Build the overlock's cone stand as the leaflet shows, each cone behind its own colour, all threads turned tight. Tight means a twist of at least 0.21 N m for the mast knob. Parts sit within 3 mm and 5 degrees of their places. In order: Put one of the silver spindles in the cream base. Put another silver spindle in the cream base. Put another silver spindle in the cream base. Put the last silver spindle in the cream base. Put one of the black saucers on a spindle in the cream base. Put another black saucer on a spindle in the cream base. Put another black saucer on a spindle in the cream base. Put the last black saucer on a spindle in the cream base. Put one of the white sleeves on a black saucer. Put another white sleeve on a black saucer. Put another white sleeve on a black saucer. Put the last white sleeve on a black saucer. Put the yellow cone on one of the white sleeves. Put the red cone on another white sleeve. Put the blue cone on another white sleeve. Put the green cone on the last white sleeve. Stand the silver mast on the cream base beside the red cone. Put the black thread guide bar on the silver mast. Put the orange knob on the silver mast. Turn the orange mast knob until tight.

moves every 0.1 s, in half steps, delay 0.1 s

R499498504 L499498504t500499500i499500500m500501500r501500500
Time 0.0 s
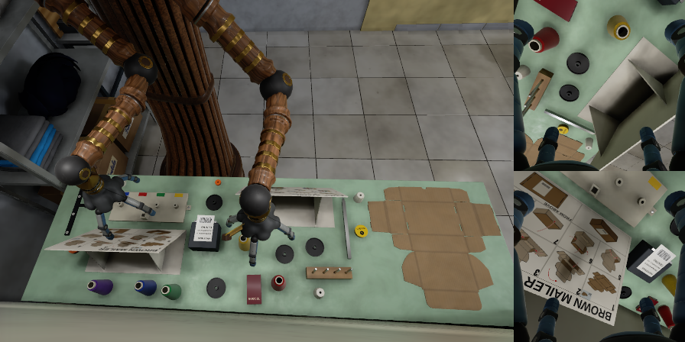C563 R364731330500600500598500479196t500390679i609500679m500609679r391500679e386667432 L486735308500600500402500521195t500610679i610500679m500390679r390500679e502671412

R499492504t500506500i494500500m500494500r506500500 L499488504t500494500i494500500m500506500r506500500
R498484501t500512500i489500500m500489500r511500500 L497472503t500488500i488500500m500512500r512500500
R498482501t500511500i489500500m500489500r511500500 L498464501t500489500i488500500m500512500r512500500
R497484503t500509500i489500500m500489500r511500500 L499468502t500491500i489500500m500511500r511500500
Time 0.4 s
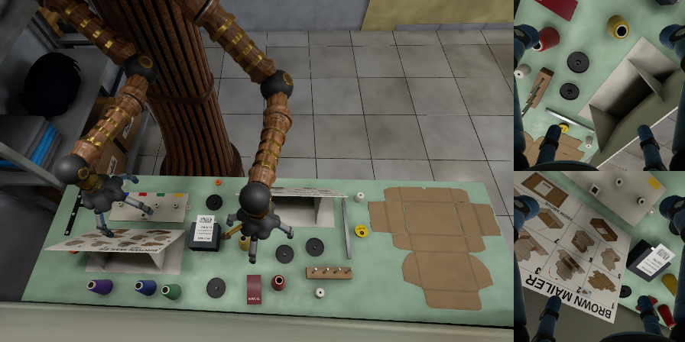C563 R364728330500600500598500479179t500401679i599500679m500599679r401500679e386666432 L486730308500600500402500521178t500599679i599500679m500401679r401500679e503670411

R499488504t500506500i489500500m500489500r511500500 L499478504t500494500i489500500m500511500r511500500
Rt500505500i489500500m500489500r511500500 Lt500495500i489500500m500511500r511500500
Rt500505500i489500500m500489500r511500500 Lt500495500i489500500m500511500r511500500
Rt500507500i489500500m500489500r511500500 Lt500493500i489500500m500511500r511500500
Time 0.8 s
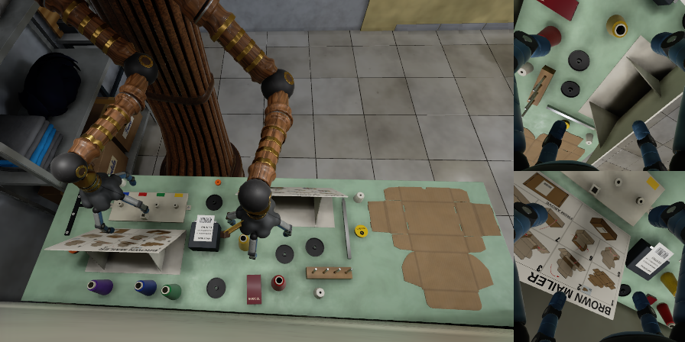C563 R364727330500600500598500479159t500408679i587500679m500587679r413500679e387666432 L486728309500600500402500521158t500592679i586500679m500414679r414500679e503669411

Rt500508500i489500500m500489500r511500500 Lt500492500i489500500m500511500r511500500
Rt500508500i489500500m500489500r511500500 Lt500491500i488500500m500511500r512500500
R497498503t500508500i489500500m500489500r511500500 Lt500491500i488500500m500512500r512500500
R497496505t500509500i489500500m500489500r511500500 L497494505t500491500i488500500m500512500r512500500
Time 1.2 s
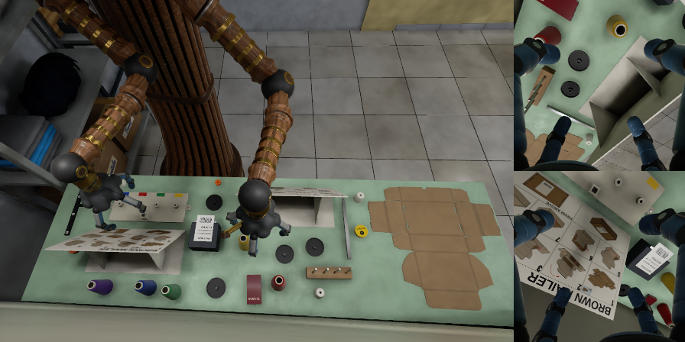C563 R364727330500600500598500479136t500418679i574500679m500574679r426500679e387666432 L486728309500600500402500521134t500581679i572500679m500427679r428500679e503669411

Rt500509500i488500500m500488500r512500500 Lt500491500i488500500m500512500r512500500
Rt500509500i488500500m500488500r512500500 Lt500491500i488500500m500512500r512500500
Rt500509500i488500500m500488500r512500500 Lt500490500i488500500m500512500r512500500
Rt500511500i487500500m500487500r513500500 Lt500488500i488500500m500512500r512500500
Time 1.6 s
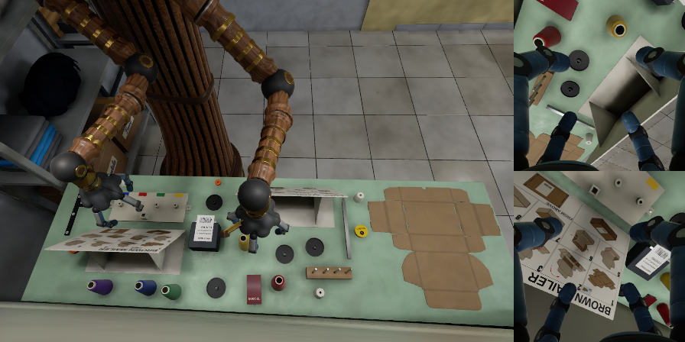C563 R363727331500600500598500479114t500428679i562500679m500562679r438500679e387666432 L486727309500600500402500521112t500571679i560500679m500439679r440500679e503670411

Rt500512500i487500500m500487500r513500500 Lt500488500i487500500m500513500r513500500
Rt500512500i487500500m500487500r513500500 Lt500488500i487500500m500513500r513500500
Rt500513500i487500500m500487500r513500500 Lt500487500i487500500m500513500r513500500 B500503500
Rt500513500i487500500m500487500r513500500 Lt500487500i487500500m500513500r513500500 B500507501
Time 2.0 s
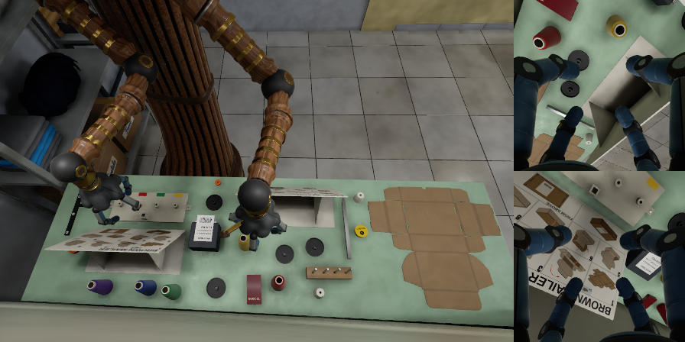C563 R364727330500600500598500479081t500444679i545500679m500545679r455500679e387666432 L486727309500600500402500521079t500554679i544500679m500456679r456500679e503670411

Rt500513499i487500499m500487499r513500499 Lt500487500i487500500m500513500r513500500 B500511502
Rt500513499i486500499m500486499r514500499 Lt500487500i487500500m500513500r513500500 B500514502
Rt500513500i487500500m500487500r513500500 Lt500487499i487500499m500513499r513500499 B500518502
Rt500512500i488500500m500488500r512500500 Lt500487499i487500499m500513499r513500499 B500522503
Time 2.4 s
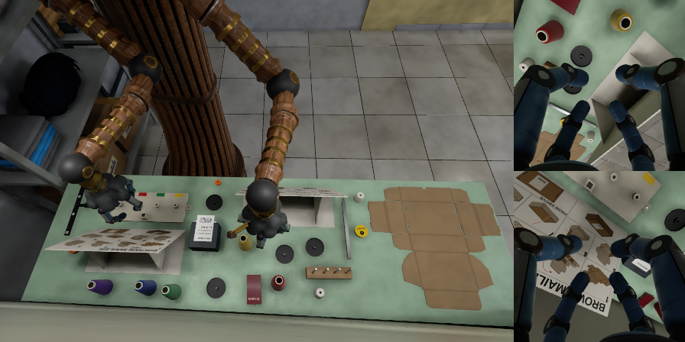C563 R369727329500600500598500479053t500459679i531500679m500531679r469500679e391666431 L492727308500600500402500521051t500540679i531500680m500469680r469500680e508669411

Rt500512500i495500500m500495500r505500500 Lt500487499i494500499m500506499r506500499 B500525504
Rt500512500i494500500m500494500r506500500 Lt500489500i495500500m500505500r505500500 B500527504
Rt500512500i496500500m500496500r504500500 Lt500494501i499500500m500501500r501500500 B500530504
Rt500504498i490500496m500490496r510500496 Lt500497498i489500496m500511496r511500496 B500534505
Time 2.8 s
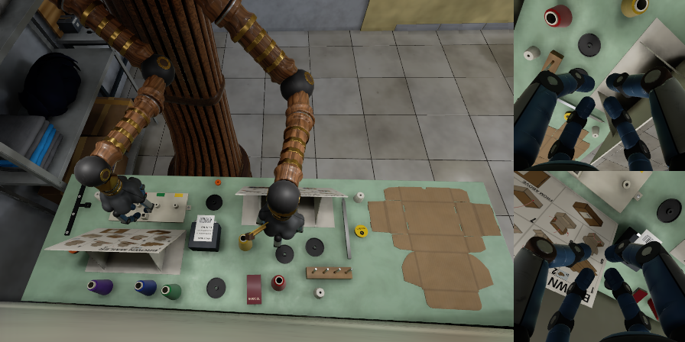C563 R382727327500600500598500480029t500474679i523500679m500523679r477500679e402666429 L505727307500600500402500520027t500525679i522500679m500478679r478500679e519669410

Rt500501500i498500499m500498499r502500499 Lt500499500i499500500m500502500r501500500 B500537505
Rt500502499i497500498m500497498r503500498 Lt500497499i497500499m500503499r503500499 B500539505
Rt500511496i488500494m500488494r512500494 Lt500489495i489500493m500511493r511500493 B499542506
Rt500501500i502500501m500502501r498500501 Lt500500501i502500501m500497501r498500501 B499544506
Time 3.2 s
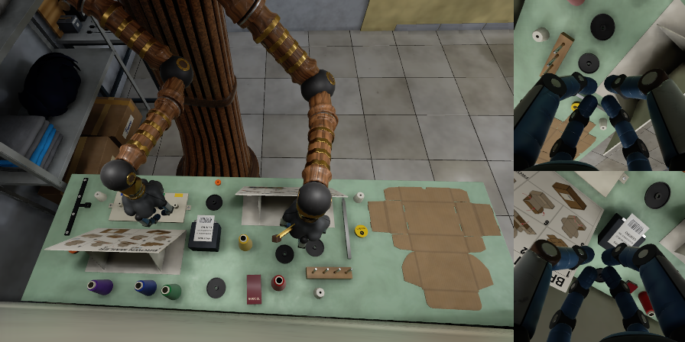C563 R404727323500600500598500482016t500480677i515500676m500515676r485500676e424666425 L527728306500600500402500518015t500520677i515500677m500485677r485500677e541669409

Rt500500501i500500501m500500501r500500501 Lt500501500i499500500m500501500r501500500 B500546506
Ri508500504m500508504r492500504 Lt500497498i493500496m500508496r507500496 B500547507
Lt500501500i502500501m500498501r497500501 B500549507
Lt500495498i495500497m500505497r505500497 B500550507
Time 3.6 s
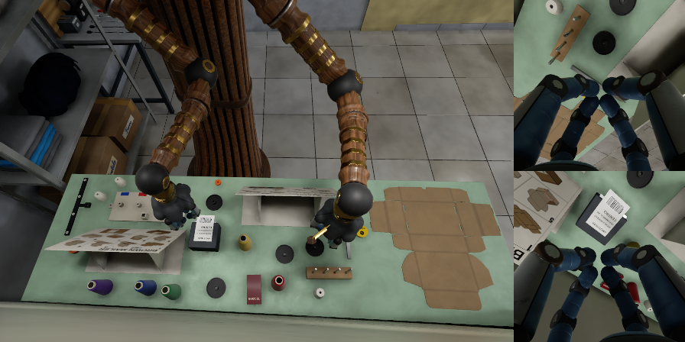C563 R428727320500600500599500484019t500480678i518500678m500518678r482500678e445666422 L551727305500600500401500516009t500517675i511501675m500488675r488501675e562669408

Lt500492496i489499493m500511493r511499493 B500551507
Lt500489494i485499490m500515490r516499490 B499552507
Lt500493496i489499493m500512493r511499493 B499552507
Lt500499500i496499498m500504498r504499498 B500552508
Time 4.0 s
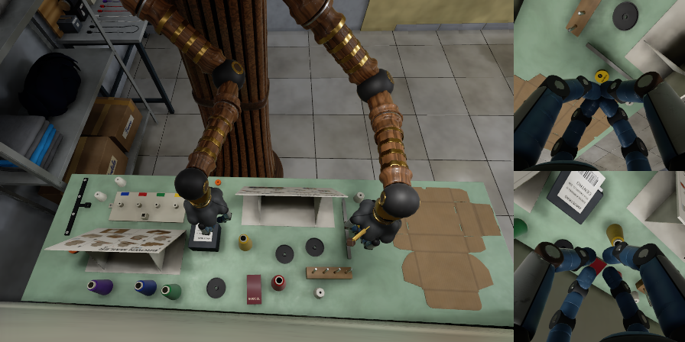C563 R454727316500600500599500486020t500480678i520500679m500520679r480500679e469666419 L578727304500600500401500514004t500513674i510501673m500490674r491501673e587669408

Lt500506503i506500503m500495503r494500503 B500552508
Lt500506503i506500503m500495503r494500503 B500552507
Lt500505504i510500505m500491504r490500505 B500551507
Li507500504r493500504 B500551507
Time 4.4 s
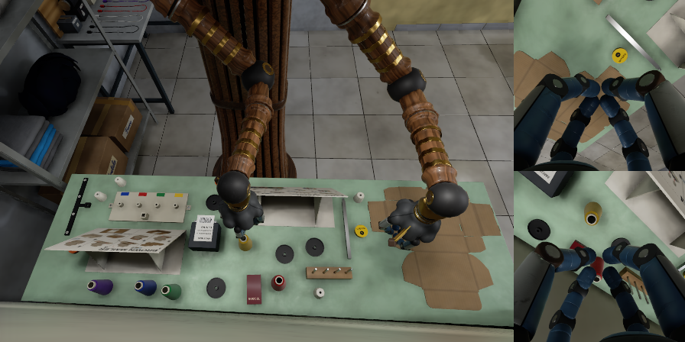C563 R480727313500600500599500489020t500480678i520500679m500520679r480500679e493666417 L604728304500600500401500511015t500519677i516501676m500484677r485501676e611669408

Li504499502m500496502r496499502 B499549507
B499548507
Li500499500r500499500 B500546507
B500544506
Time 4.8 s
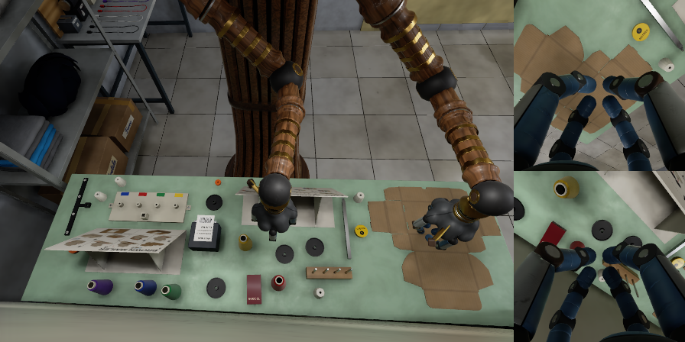C563 R505727312500600500600500491020t500480678i520500679m500520679r480500679e515666415 L629727305500600500400500509020t500520679i519500678m500480679r481500678e633670409

B500542506
B500540505
B500537505
B500535505
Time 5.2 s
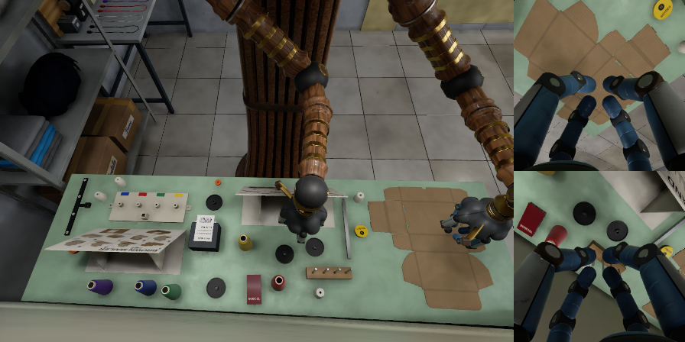C563 R525727310500600500600500492020t500480678i520500679m500520679r480500679e533666414 L649728305500600500400500508020t500520679i520500679m500480679r480500679e652670409

B500532505
B500529504
B500525503
B500522503
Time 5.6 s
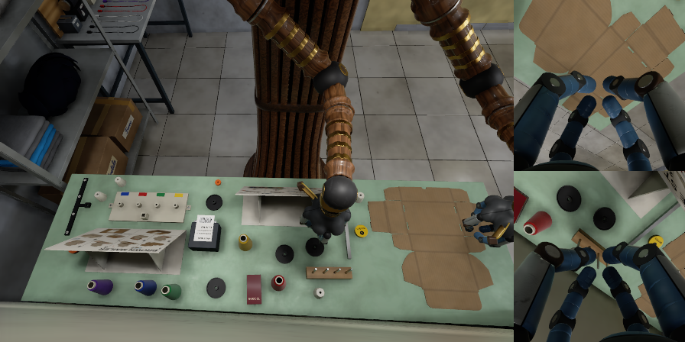C563 R538727309500600500600500494020t500480678i520500679m500520679r480500679e544666413 L663727306500600500400500506020t500520679i520500679m500480679r480500679e663670410

B500518503
B500515502
B500512501
B500508501
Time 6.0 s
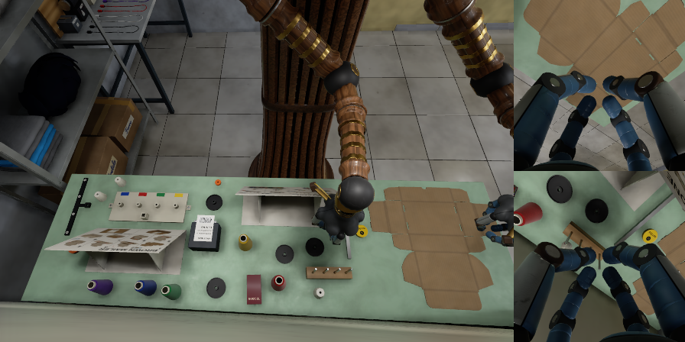C563 R548727309500600500600500494020t500480678i520500679m500520679r480500679e554666413 L672727307500600500400500506020t500520679i520500679m500480679r480500679e673670411

B500504501
hold
hold
hold
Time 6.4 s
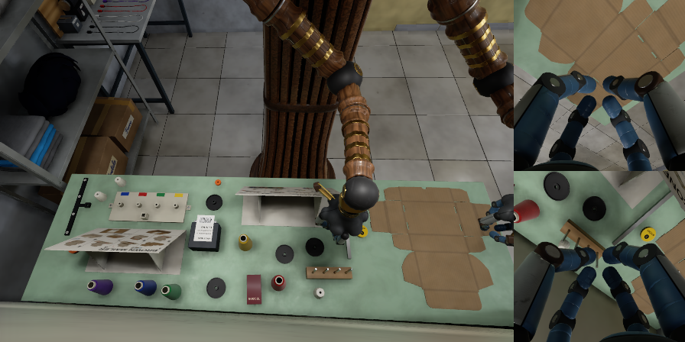C563 R549727309500600500600500495020t500480678i520500679m500520679r480500679e555666413 L673727307500600500400500506020t500520679i520500679m500480679r480500679e674670411

hold
hold
hold
R497498501
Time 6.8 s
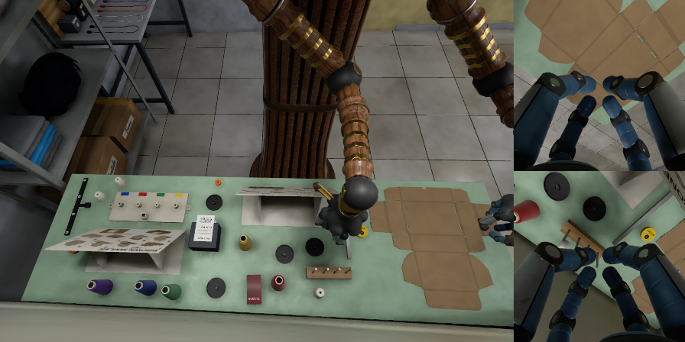C563 R549727309500600500600500495020t500480678i520500679m500520679r480500679e555666413 L674728307500600500400500506020t500520679i520500679m500480679r480500679e674669411

R494498499
R490496498497502501500
R487494494496502505500
R486492492495502507500
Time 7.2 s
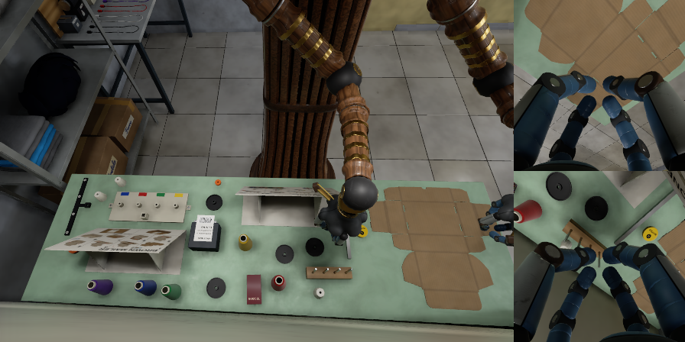C563 R548726308499600499600501494020t500480678i520500679m500520679r480500679e555666412 L673727307500600500400500506020t500520679i520500679m500480679r480500679e674669411

R483492488495502507500
R480490487495504507500e490508489
R477490483494504508500e486512487
R473488482492504509500e487510490
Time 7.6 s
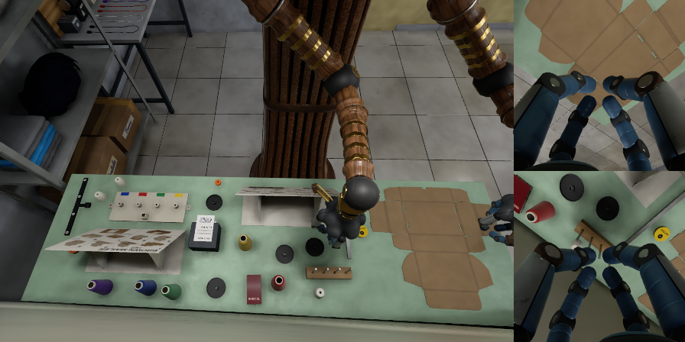C563 R543724304492600495599507491020t500480678i520500679m500520679r480500679e553668411 L674728307500600500400500506020t500520679i520500679m500480679r480500679e674670411

R472484479491506511500e487508490
R468482477490506513500e485510489
R467482475488506512500e483512488
R466480472485506513500e483514488
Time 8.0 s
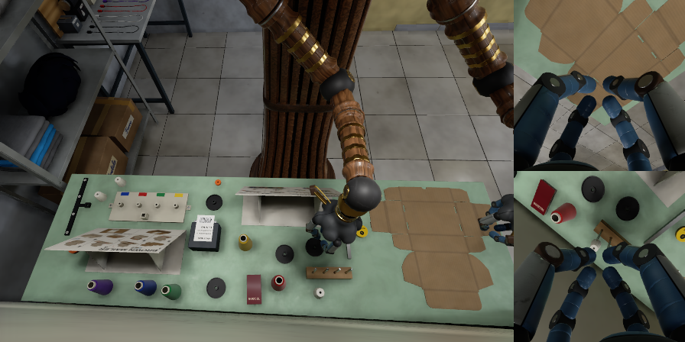C563 R537721298483598488598515486020t500480678i520500679m500520679r480500679e550671409 L673727307500600500400500506020t500520679i520500679m500480679r480500679e674669411

R464478473486506516500e481514487
R464476473485506515500e479516489
R463472470482506516500e476516490
R463470470481506518500e475518487
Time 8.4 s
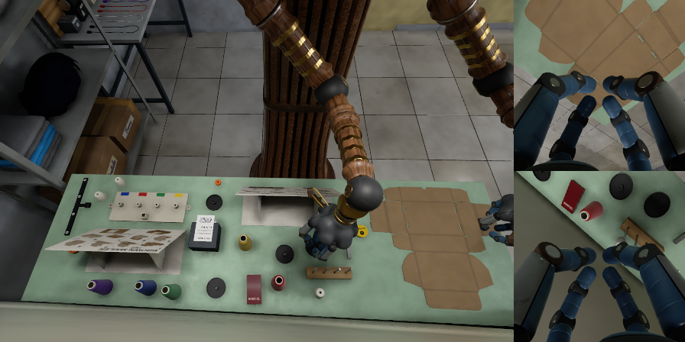C563 R530716291472594480595524480020t500480678i520500679m500520679r480500679e546673408 L673727307500600500400500506020t500520679i520500679m500480679r480500679e674669411

R465468471481506518500e475518487
R464468473481508518500e473518488
R464464473479506519500e472518490
R466464474478504521500e468520493
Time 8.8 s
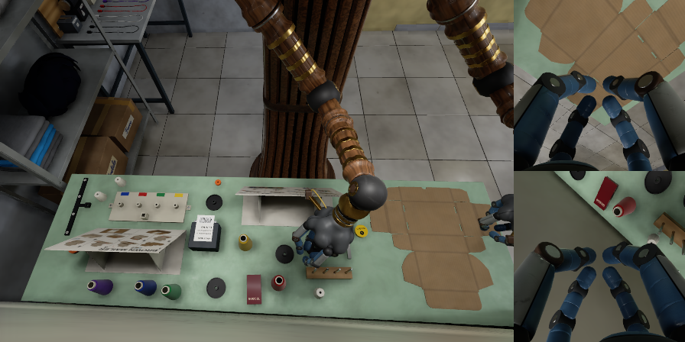C563 R521709284458586469590533471020t500480678i520500679m500520679r480500679e540678406 L673727307500600500400500506020t500520679i520500679m500480679r480500679e674670411

R469462476476504520500e466522492
R473462477476504520500e466522494
R475462478474504519500e465522495
R480460480473502521500e464522497
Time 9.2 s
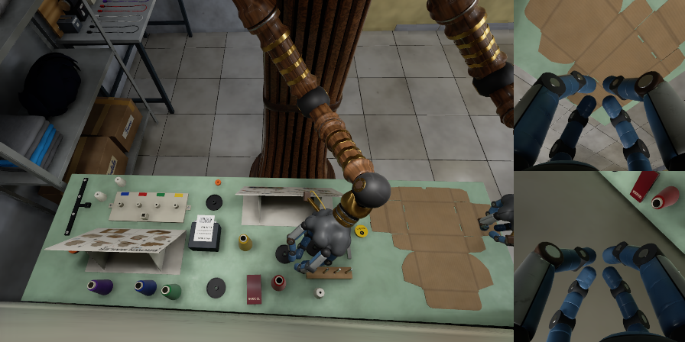C563 R514699277444569455582541460020t500480678i520500679m500520679r480500679e531684405 L673727307500600500400500506020t500520679i520500679m500480679r480500679e674669411

R488462484473500521500e461524498
R498470484473496517500e460524502
R516484483475488513500e458522506
R536502483478482510500e458522506
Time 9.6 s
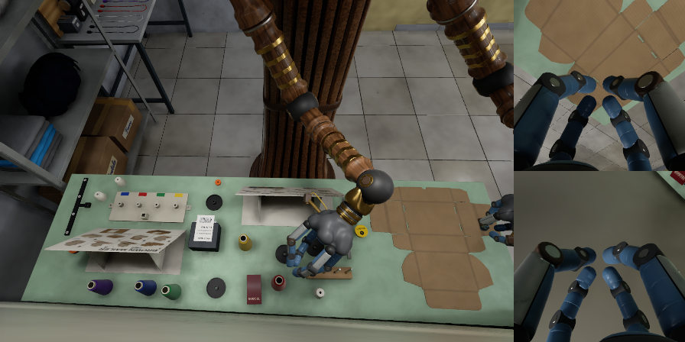C563 R515692272438552441578543454020t500480678i520500679m500520679r480500679e522689405 L673727307500600500400500506020t500520679i520500679m500480679r480500679e674669411

R549518487481478509500e459522508
R556530492482476505500e458522510
R560540498485474504500e458522512
R566548505488472503500e457522514
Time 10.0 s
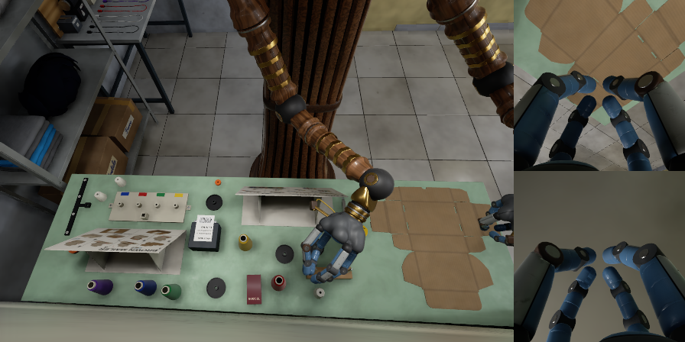C563 R526697269445541427582542461020t500480678i520500679m500520679r480500679e515693407 L673727307500600500400500506020t500520679i520500679m500480679r480500679e674669411

R570552509490472498500e459518513
R577548510491472490500e469512506
R582542508496474483500e478508499
R586542509501474478500e483504495
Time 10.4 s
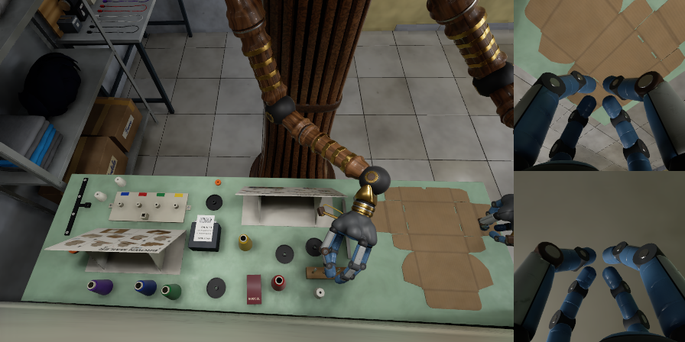C563 R545709270464538415591535477020t500480678i520500679m500520679r480500679e505698410 L673727307500600500400500506020t500520679i520500679m500480679r480500679e674670411

R588542514502474477500e481504494
R586546523503474477500e480504496
R585552531506474476500e481504498
R584554537507476475500e481504498
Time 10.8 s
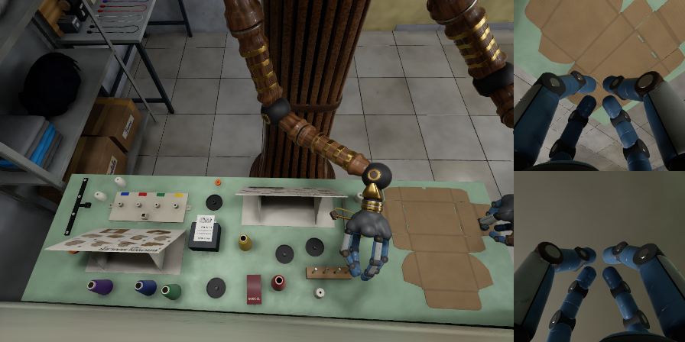C563 R566720274487543411598519495020t500480678i520500679m500520679r480500679e500699410 L673727307500600500400500506020t500520679i520500679m500480679r480500679e674669411

R582556543509476475500e482504496
R563544536513480481500e484502493
R528514515516486489500e489498480
R498484490517490496500e492492468
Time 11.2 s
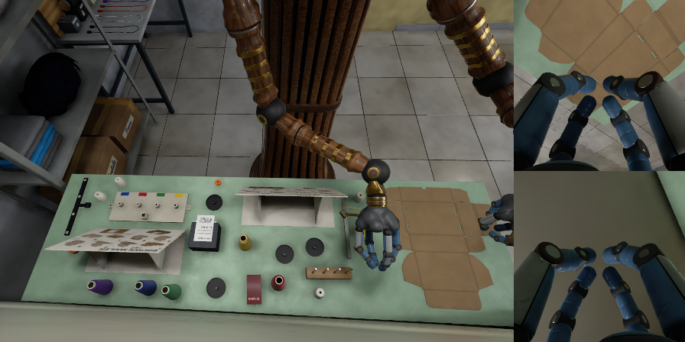C563 R580729281504550413599507508020t500480678i520500679m500520679r480500679e497700410 L673727307500600500400500506020t500520679i520500679m500480679r480500679e674669411

R482470477517490501500e491490461
R480466476518490504500e491488457
R480466480517488505500e491488457
R480464485515486505500e485488459
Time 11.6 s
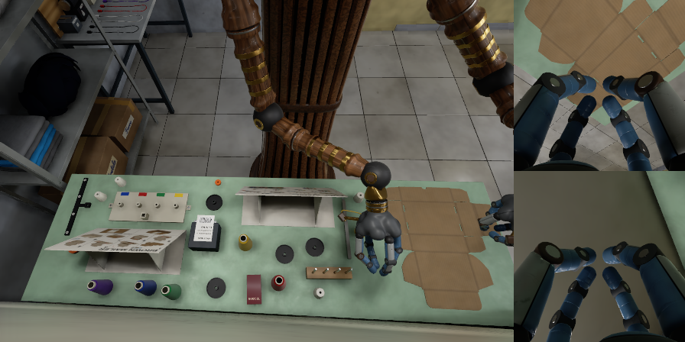C563 R577724276509560421598507516020t500480678i520500679m500520679r480500679e495698403 L673727307500600500400500506020t500520679i520500679m500480679r480500679e674669411

R479464489515484505500e484488458
R479466493515482505500e481486459
R480468496513480506500e476486459
R477468497513478506500e475486458
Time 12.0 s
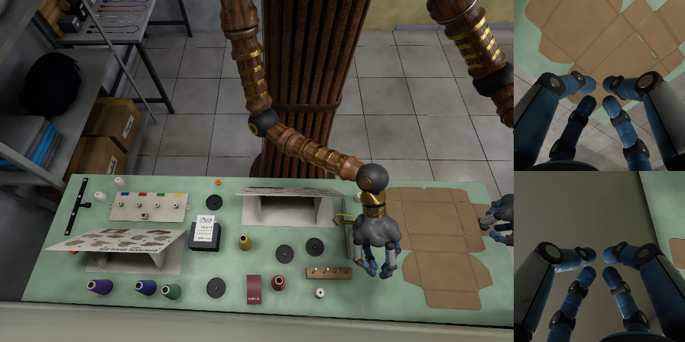C563 R573716274517570430595509531020t500480678i520500679m500520679r480500679e489696394 L673727307500600500400500506020t500520679i520500679m500480679r480500679e674669411

R477468503513476506500e474486460
R477466507513474506500e471484461
R480470511513472506500e468482460
R493466512513474501500e466478452
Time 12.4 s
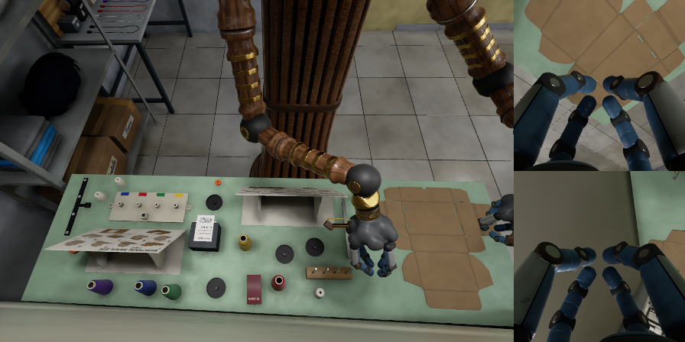C563 R569710275526577441586509550020t500480678i520500679m500520679r480500679e482693387 L673727307500600500400500506020t500520679i520500679m500480679r480500679e674669411

R512460512515478491500e467470442
R527458512515484485500e466462433
R529462513518486484500e464456432
R521468518522488486500e462454433
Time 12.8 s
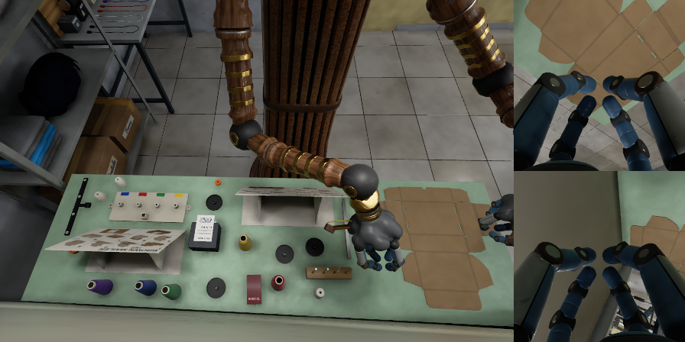C563 R575702279540580454579496561020t500480678i520500679m500520679r480500679e474687375 L673727307500600500400500506020t500520679i520500679m500480679r480500679e674669411

R510474522523490488500e458452438
R499480526524490491500e453452442
R490484528525490493500e452450446
R481490529527492494500e450450450
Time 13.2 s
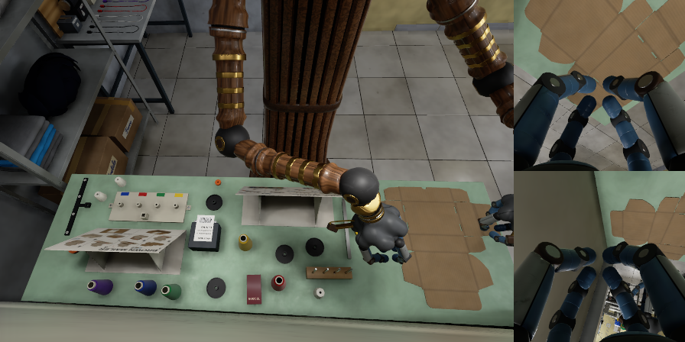C563 R576698284547583471574481565020t500480678i520500679m500520679r480500679e464677363 L673727307500600500400500506020t500520679i520500679m500480679r480500679e674670411

R469492526526496496500e446446454
R451482513520502500500e440444458
R432462492507508503500e437446466
R420444474496514505500e437452474
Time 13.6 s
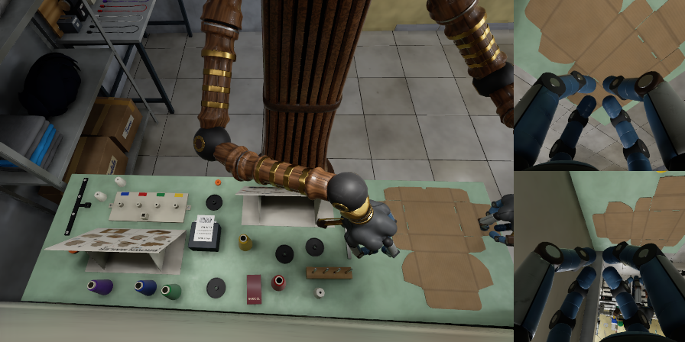C563 R566694287547586480575473561020t500480678i520500679m500520679r480500679e450667356 L673728307500600500400500506020t500520679i520500679m500480679r480500679e674670411

R414436467487518505500e436454483
R413436468485520504500e435456489
R417440475485520504500e438458492
R419446480487518505500e441458496
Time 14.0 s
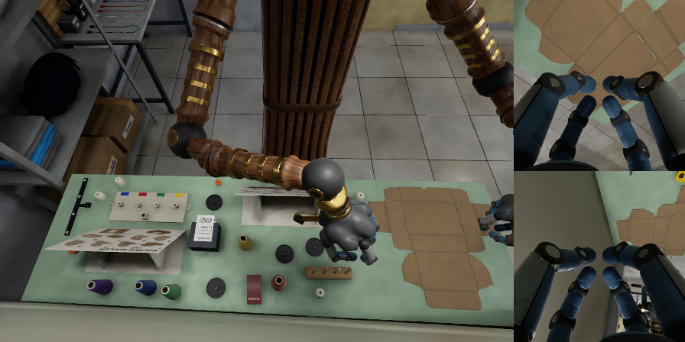C563 R549682280541584466583481553020t500480678i520500679m500520679r480500679e438661355 L673727307500600500400500506020t500520679i520500679m500480679r480500679e674669411

R421450487487518505500e441458500
R421452491487516505500e441460505
R423456497487516505500e442462507
R426460500488516503500e446462509
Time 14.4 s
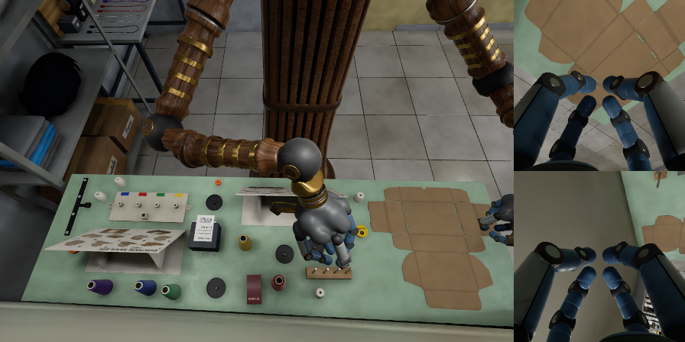C563 R529671276532581450591490541020t500480678i520500679m500520679r480500679e420650356 L673728307500600500400500506020t500520679i520500679m500480679r480500679e674669411

R430464504489514504500e447462512
R431466507489514504500e451462513
R434470510489514504500e452464516
R437472514492512503500e455466517
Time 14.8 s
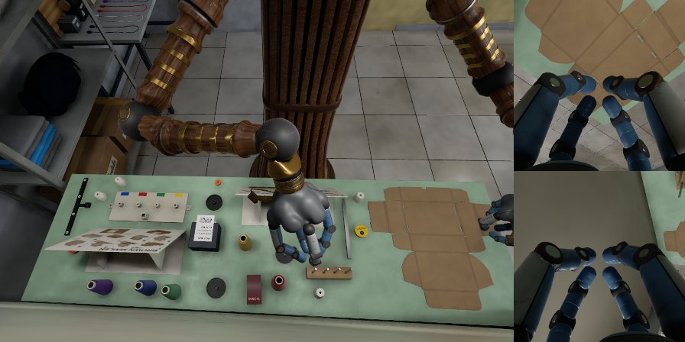C563 R516664276524577442594495533020t500480678i520500679m500520679r480500679e411644359 L673727307500600500400500506020t500520679i520500679m500480679r480500679e674669411

R441474515492512503500e457468518
R443478516492512503500e459468519
R446480518492510503500e463470521
R450482519494510504500e465472520
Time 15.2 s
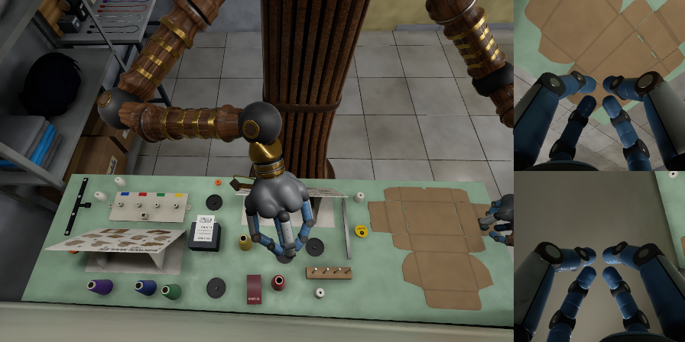C563 R503659279517574434597499524020t500480678i520500679m500520679r480500679e400637364 L673727307500600500400500506020t500520679i520500679m500480679r480500679e674670411

R453484518495510502500e470474519
R456486520495508502500e469474521
R461486520495508502500e472474518
R461486520495508502500e474476519
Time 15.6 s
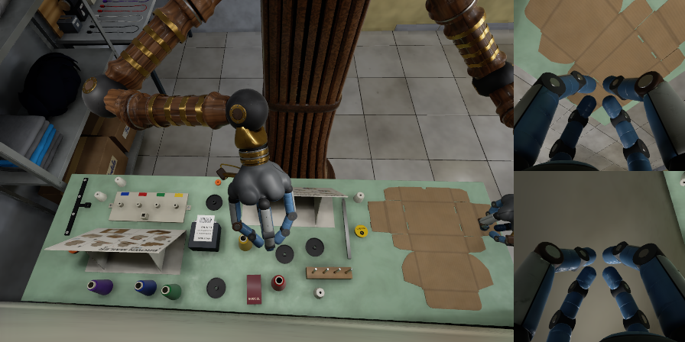C563 R493655283511571430598502518020t500480678i520500679m500520679r480500679e392632370 L673727307500600500400500506020t500520679i520500679m500480679r480500679e674669411

R463490519497508501500e477480518
R468490519497506501500e479482517
R470492518497506501500e482482516
R475492517497504501500e485484515
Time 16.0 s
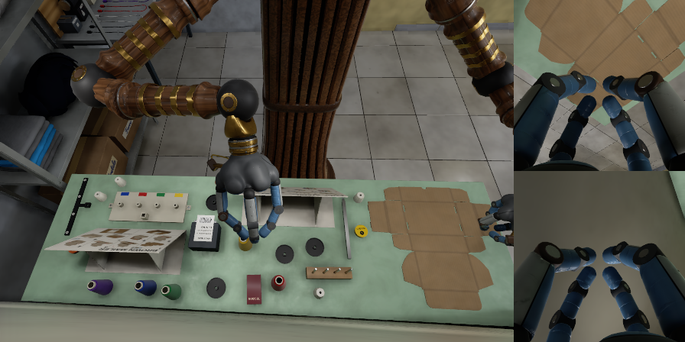C563 R485653287506568427599503512020t500480678i520500679m500520679r480500679e385626376 L673727307500600500400500506020t500520679i520500679m500480679r480500679e674669411

R476494516497504501500e485486515
R480494515497504501500e489488510
R481494513497504501500e489488510
R484496511e492490508
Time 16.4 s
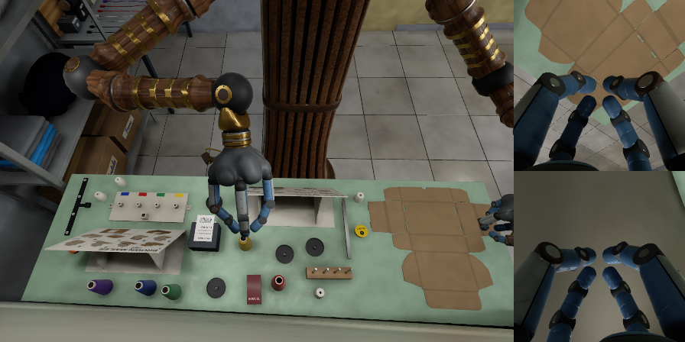C563 R481652289504567426600504509020t500480678i520500679m500520679r480500679e383624378 L673727307500600500400500506020t500520679i520500679m500480679r480500679e674669411

R487496510500502500500e496492505
R490496509500502500500e497494503
R492498508497502501500e497496503
hold
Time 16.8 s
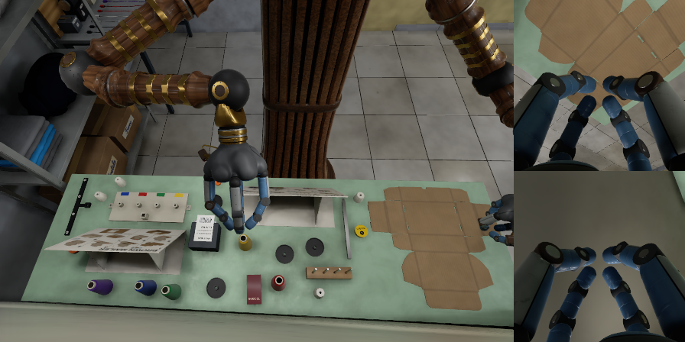C563 R478651290502566425600504507020t500480678i520500679m500520679r480500679e381622381 L673727307500600500400500506020t500520679i520500679m500480679r480500679e674669411

hold
hold
hold
R496506505504498502500
R490518509508496506500e499504502
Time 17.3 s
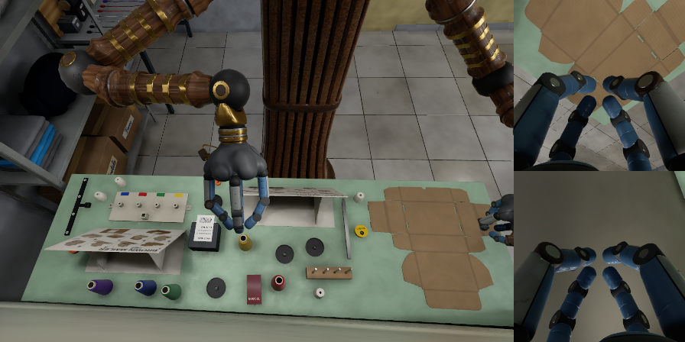C563 R478651291502566425600505507020t500480678i520500679m500520679r480500679e381622381 L673727307500600500400500506020t500520679i520500679m500480679r480500679e674669411

R485532513510494511500e500510504
R481546518515490515500e499512506
R479556523521486518500e499512508
R476566531526482520500e498514510
